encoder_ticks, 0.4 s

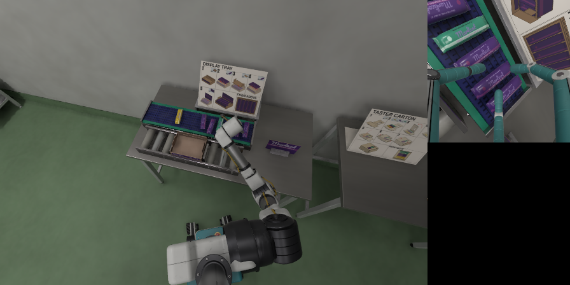R joints 25 15 -25 102 -2 -93 106, 672 -258 93, 54 -22 -81, 4 -95 29, 48, tips 0 -32 200, 25 14 199, -27 16 200. Torso joints 480. Base. Head -10 62. Camera 41 -17 1111, 46 -8 -88, -17 -99 0
2331,2223,1759,3211,2026,989,3251,48,0,-32,200,25,14,199,-27,16,200,480,0,0,2048,1935,2754

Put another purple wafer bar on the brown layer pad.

2318,2292,1827,3148,2109,1076,3192,43,0,-28,199,25,14,200,-24,14,200,480,0,0,2048,1936,2754
